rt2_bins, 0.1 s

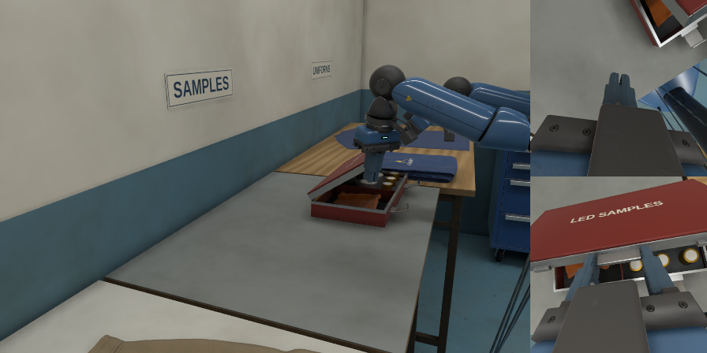R 485 -126 191, 71 -1 -71, -1 -100 0, 60. L 485 166 173, 14 -14 -98, -71 -70 0, 2. Base. Camera 287 1129 457, 43 -86 -28, -90 -44 -3

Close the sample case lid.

0 124 128 121 128 122 128 109 128 128 128 128 128 128 238 128 128 128
